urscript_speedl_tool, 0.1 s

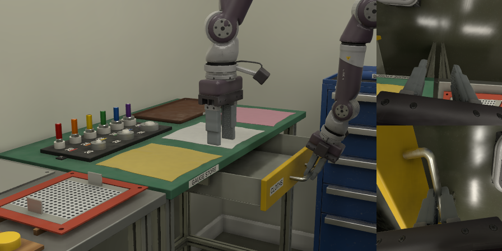R 363 499 1449, -34 92 20, 79 40 -46, 12. L 67 272 1032, 1 100 0, -60 1 -80, 44. Base. Camera 1262, 0 23 97, 100 1 0

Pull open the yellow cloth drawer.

speedl(in_tool([-0.005, 0.023, -0.010, 0.00, 0.00, 0.00]), a=5) # right
rq_move(255) # right
speedl(in_tool([0.001, 0.003, 0.001, 0.00, 0.00, 0.00]), a=5) # left
rq_move(135) # left
set_base([0.000, 0.000, 0.00])
